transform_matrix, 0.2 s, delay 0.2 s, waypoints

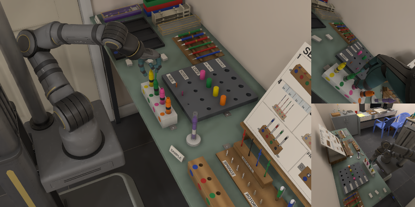R 340 40 135, 1 0 -100, 100 1 1, 16, tips 12 19 104, 13 59 106, 5 37 62. Base. Camera 57 -767 872, 24 65 -72, 92 -38 -4
matrix: -0.014 1.000 0.006 0.340 1.000 0.014 0.000 0.040 0.000 0.006 -1.000 0.135; gripper: 0.016; thumb: 0.012 0.019 0.104; index: 0.013 0.059 0.106; middle: 0.005 0.037 0.062
base: 0.000 0.000 0.000

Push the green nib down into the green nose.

matrix: -0.015 1.000 0.004 0.340 1.000 0.015 -0.001 0.039 -0.001 0.004 -1.000 0.118; thumb: 0.013 0.019 0.104; index: 0.013 0.060 0.105
base: 0.000 0.000 -0.001
